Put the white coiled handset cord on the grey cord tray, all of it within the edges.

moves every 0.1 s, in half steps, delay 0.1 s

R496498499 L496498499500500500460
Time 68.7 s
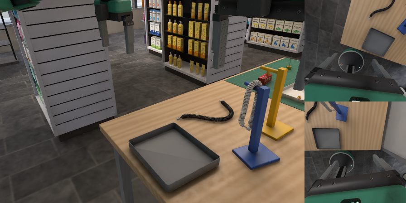C528 R536533328499600499567500426110e501459244 L475543416500600500567500426110e393503458

L505500497501502496460
L519506493502504492460
L537512486506506487460
L558518479507510481466
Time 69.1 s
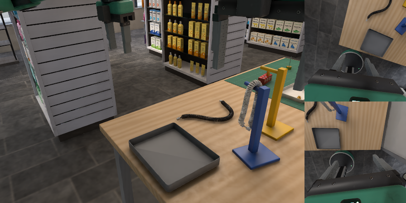C528 R536533328499600499567500426110e501459243 L477544415503600501566499425062e394504458

L574522475509514476500
L581524473512516472500
L585526470513516470500
L586524468513516470500
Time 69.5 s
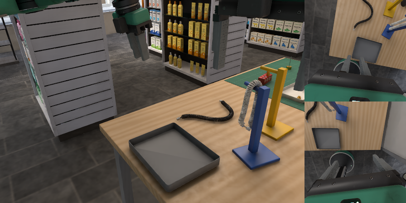C528 R536533328499600499567500426110e501459243 L495550409522597508557494418028e402506453

L588524469511516470500
L588524469511516468500
L588524469513516468500
L586522468513516470500
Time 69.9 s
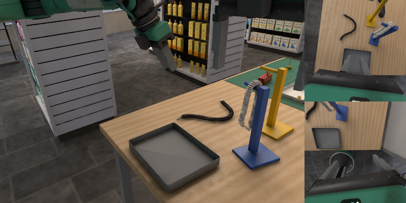C528 R536533328499600499567500426110e501459243 L514555403543589512545490411028e410510446

L586522468511516470500
L586522468511516468500
L584520468511516470500
L580518469510514472500
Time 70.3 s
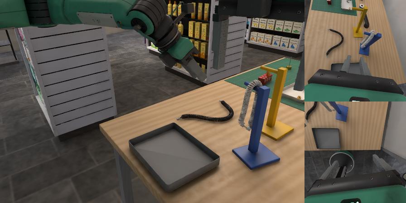C528 R536533328499600499567500426110e501459243 L531560397560579513534490406028e418515437

L570514472510512474500
L557514477509512477500
L542510483507508483500
L528504489506506487500
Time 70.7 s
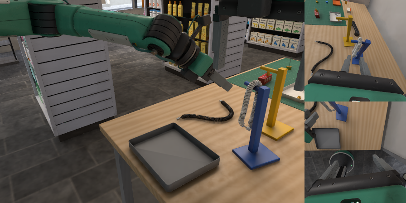C528 R536533327499600499567500426110e501459244 L547564390575566512522492403028e424520428

L514502494
hold
hold
hold
hold
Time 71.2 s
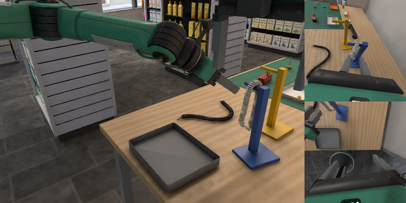C528 R536533328499600499567500426110e501459244 L552565389578561511519493402028e426522425

hold
L496494501
L494494500
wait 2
L500498500
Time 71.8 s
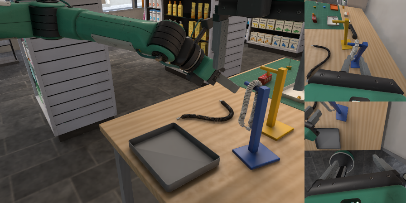C528 R536533328499600499567500426110e501459244 L551565389578561511520493402028e425521425

L510502503501498498500
L521506506
L529512506499498498500
L535516510
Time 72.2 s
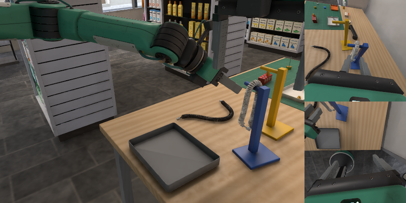C528 R536533328499600499567500426110e501459244 L553566389579561512520493402028e427522423

L533520507500498500500
L531520507
L526514503
L516508502501500498500
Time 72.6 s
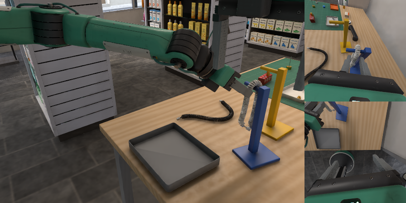C528 R536533328499600499567500426110e501459244 L562571391578561513522493403028e431525414

L506504502
hold
hold
hold
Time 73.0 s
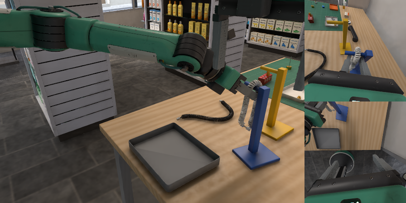C528 R536533328499600499567500426110e501459244 L565572392579560513522493403028e432526410

hold
hold
L496496499500500500472
hold
hold
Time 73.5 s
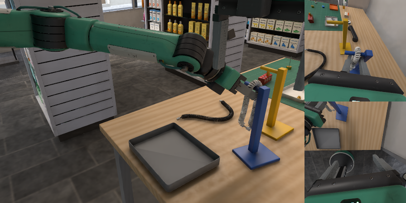C528 R536533328499600499567500426110e501459244 L565572392579560513522493403014e432526410

L496498501
hold
hold
L495492503
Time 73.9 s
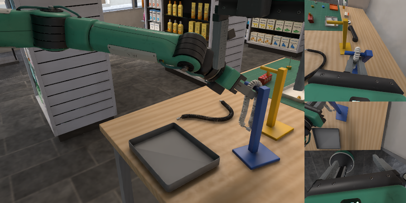C528 R536533328499600499567500426110e501459244 L565572392579560513522493403014e432526410

L494480507
L489472516
L484468533
R496496501 L480470548
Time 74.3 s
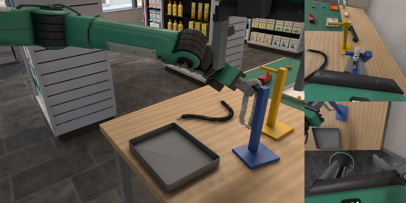C528 R537533328499600499567500426110e501459244 L564570393578561513522493403014e432524412

L476484555
L466494553499500502500
L451496540499500504500e468504555
L434498521500498508500
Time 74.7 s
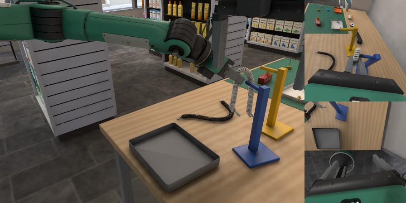C528 R536533328499600499567500426110e501459244 L559566404578561513522493403014e427522423

L417500499501498513500
L407500482500498515500
L401502474499498516500
L401504474499496518500
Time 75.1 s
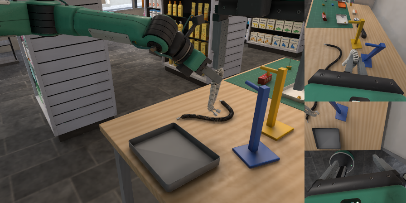C528 R536533328499600499567500426110e501459244 L543566405573566514523495403014e418521436

L405504475499496518500
L411504477501498519500
L419504479499498516500
L430502482501498513500
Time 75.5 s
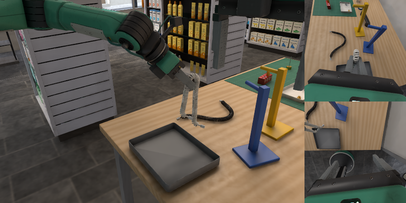C528 R536533328499600499567500426110e501459244 L524567400564575515526498403014e412517444

L444500486499498510500
L457498490500498508500
L467500491500498506500
L479500494
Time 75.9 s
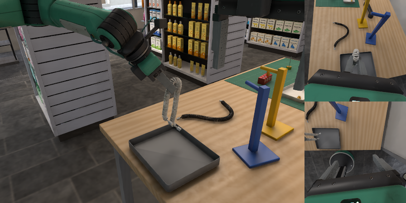C528 R536533328499600499567500426110e501459244 L512568397558580516527499404014e408515447

L490500497499500502500
hold
hold
hold
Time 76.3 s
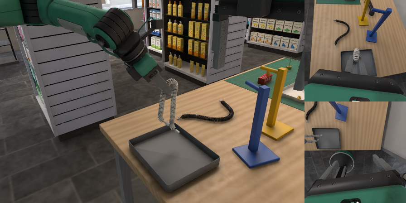C528 R536533328499600499567500426110e501459244 L509568396556581516528500404013e408515447

hold
hold
hold
hold
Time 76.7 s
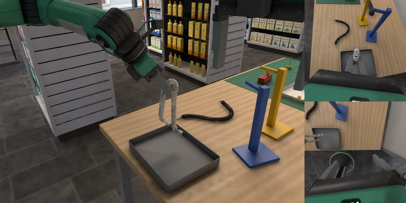C528 R536533328499600499567500426110e501459244 L509568396556581516528500404013e408515447

hold
hold
hold
hold
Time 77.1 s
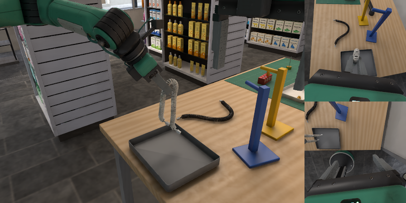C528 R536533328499600499567500426110e501459244 L509568396556581516528500404013e408515447

hold
hold
hold
L496510501
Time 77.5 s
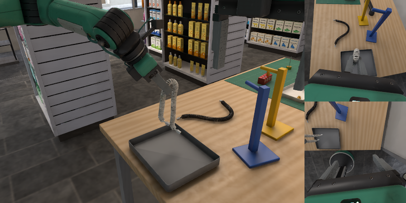C528 R536533328499600499567500426110e501459244 L509568396556581516528500404013e408515447

L495528503e501526498
L493546504
L492556506
L493562502
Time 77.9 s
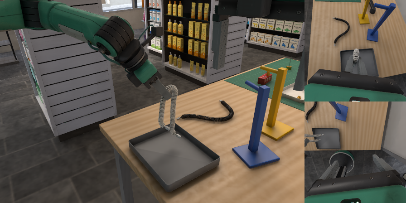C528 R536533328499600499567500426110e501459244 L509574396556581516528500404014e408519447

L495562495501500498500
L497560480
L502552465
L505544454
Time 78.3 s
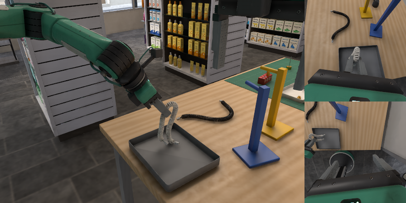C528 R536533328499600499567500426110e501459244 L508588395557581516528500404014e408526446

L507538448
L507534446
L507536446
L506534456
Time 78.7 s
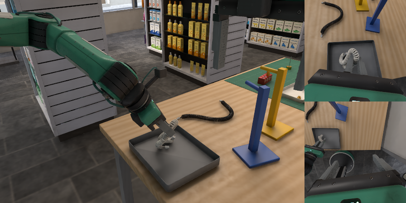C528 R536533328499600499567500426110e501459244 L510597384557581516528500404014e414533438

L504534466
L503532474
L502532478
L500528485
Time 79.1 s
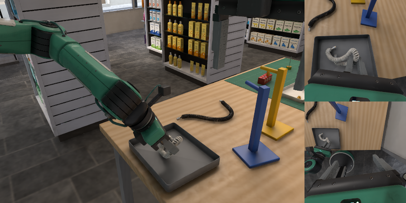C528 R536533328499600499567500426110e501459244 L512605376557581516528500404014e418538432

L501520490
L499510496
hold
hold
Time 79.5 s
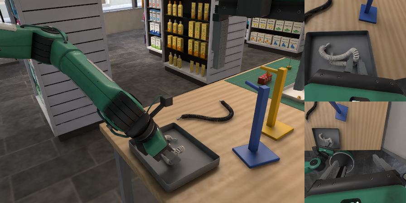C528 R536533328499600499567500426110e501459244 L513610374557581516528500404014e419541429

hold
hold
hold
hold
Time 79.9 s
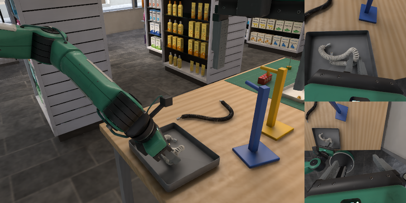C528 R536533328499600499567500426110e501459244 L513610374557581516528500404014e419541429

hold
hold
L498498499500500500532
hold
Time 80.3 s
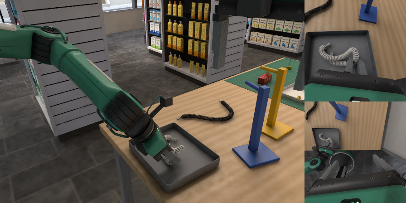C528 R536533328499600499567500426110e501459244 L513610374557581516528500404014e419541429

hold
hold
hold
hold
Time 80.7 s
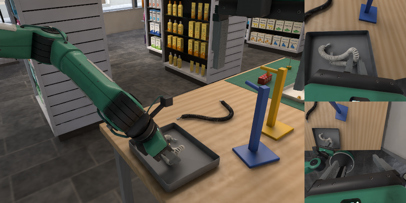C528 R536533328499600499567500426110e501459244 L513610374557581516528500404014e419541429

hold
hold
hold
hold
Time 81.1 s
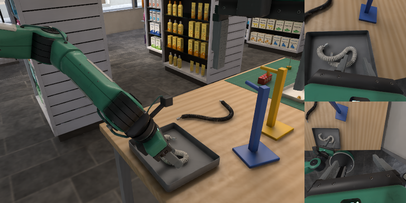C528 R536533328499600499567500426110e501459244 L513610374557581516528500404046e419541429

L496496501
L492486500
L486474498
L480464496e495490511
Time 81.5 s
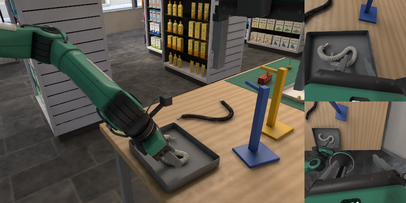C528 R536533328499600499567500426110e501459244 L512609374557581516528500404046e419540429

L476456495
L477450500499500504500
L477444506498500508500
L476432518497500512500
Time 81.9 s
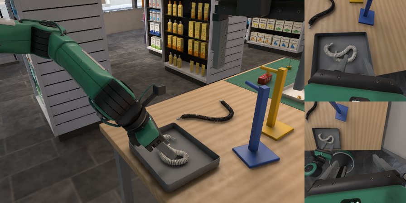C528 R536533328499600499567500426110e501459244 L508600373556581516528500404046e417536433

L474422526495500517500
L473418528494500519500
L476420526494500519500
L479432523497500518500e491464516
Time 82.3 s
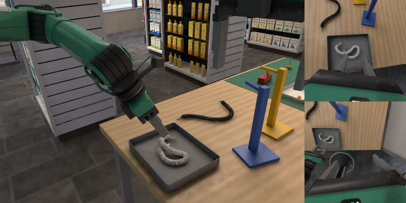C528 R536533328499600499567500426110e501459244 L503585378547588513528500404046e415525438

L482444520496500513500
L485458515497500510500
L489470509498500506500
L493486504
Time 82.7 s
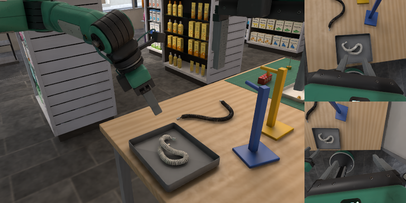C528 R536533328499600499567500426110e501459244 L500573382537592511528500404046e413518442

hold
L498498499
hold
hold
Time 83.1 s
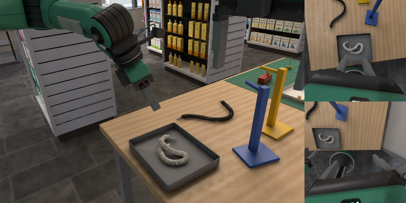C528 R536533328499600499567500426110e501459244 L499571383536593510528500404046e413517442

hold
hold
hold
hold
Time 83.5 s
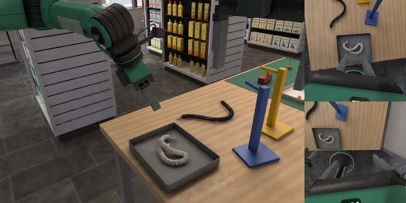C528 R536533328499600499567500426110e501459244 L499571383536593510528500404046e413517442

hold
hold
hold
hold
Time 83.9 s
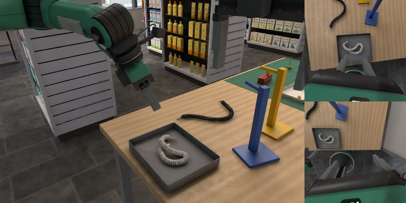C528 R536533328499600499567500426110e501459244 L499571383536593510528500404046e413517442

done
